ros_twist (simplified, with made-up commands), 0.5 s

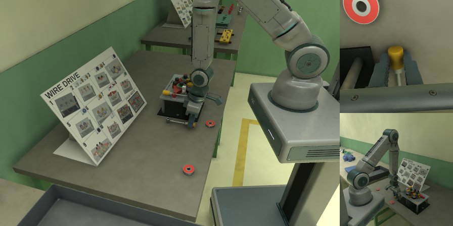R 398 -95 21, 13 -4 -99, 34 94 1, 20. Base. Camera 512 746 677, -3 -81 -58, -100 4 -1

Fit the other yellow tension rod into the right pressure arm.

twist: {linear: {x: 0.002, y: 0.038, z: 0.058}, angular: {x: -0.02, y: 0.00, z: -0.05}}
gripper: {position: 0.000}
cmd_vel: {linear: {x: 0.000, y: 0.000}, angular: {z: 0.000}}
